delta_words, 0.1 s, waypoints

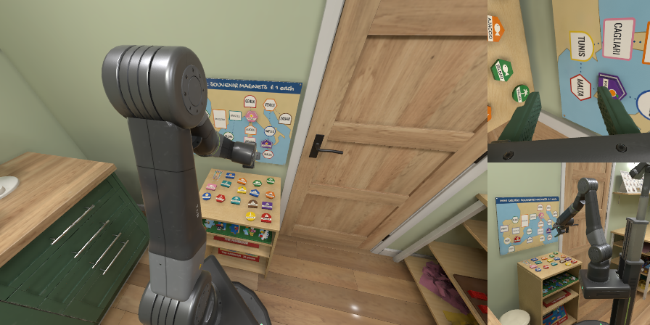R 42 483 629, 18 63 76, 9 -78 62, 61. Base. Head -40 40. Camera 742, 0 64 77, 100 0 0

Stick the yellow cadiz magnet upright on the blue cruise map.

R right 7 down 55 near 55 tipnear 14 ccw 1 B500500500 E505499
